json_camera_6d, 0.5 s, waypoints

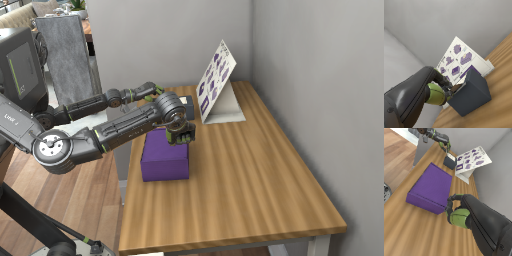R -43 74 1103, 5 89 45, 17 -45 88, 0, tips 32 78 94, 29 110 121, 6 40 64, -10 38 59, -22 37 55. L -128 -130 1624, 71 33 63, -61 73 31, 0, tips 15 -40 124, 24 -52 126, 6 -50 125, -10 -40 61, -21 -40 55. Base. Camera 701, -6 -89 -45
{"right": {"position": [-0.043, 0.074, 1.103], "rotation": [-0.985, -0.028, 0.173, 0.166, -0.449, 0.878], "gripper": 0.000, "thumb": [0.032, 0.078, 0.094], "index": [0.029, 0.110, 0.121], "middle": [0.006, 0.040, 0.064], "ring": [-0.010, 0.038, 0.059], "little": [-0.022, 0.037, 0.055]}, "left": {"position": [-0.128, -0.130, 1.624], "rotation": [0.353, 0.603, -0.715, -0.613, 0.727, 0.310], "gripper": 0.000, "thumb": [0.015, -0.040, 0.124], "index": [0.024, -0.052, 0.126], "middle": [0.006, -0.050, 0.125], "ring": [-0.010, -0.040, 0.061], "little": [-0.021, -0.040, 0.055]}, "base": [0.000, 0.000, 0.000]}

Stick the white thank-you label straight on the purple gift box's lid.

{"right": {"position": [-0.043, 0.074, 1.103], "rotation": [-0.985, -0.027, 0.173, 0.167, -0.449, 0.878], "gripper": 0.000, "thumb": [0.033, 0.078, 0.095], "index": [0.028, 0.110, 0.121], "middle": [0.006, 0.040, 0.064], "ring": [-0.010, 0.038, 0.059], "little": [-0.022, 0.037, 0.055]}, "left": {"position": [-0.128, -0.144, 1.617], "rotation": [0.353, 0.604, -0.714, -0.615, 0.725, 0.310], "gripper": 0.000, "thumb": [0.016, -0.053, 0.119], "index": [0.021, -0.042, 0.122], "middle": [0.005, -0.046, 0.122], "ring": [-0.010, -0.041, 0.057], "little": [-0.021, -0.041, 0.052]}, "base": [0.000, 0.000, 0.000]}
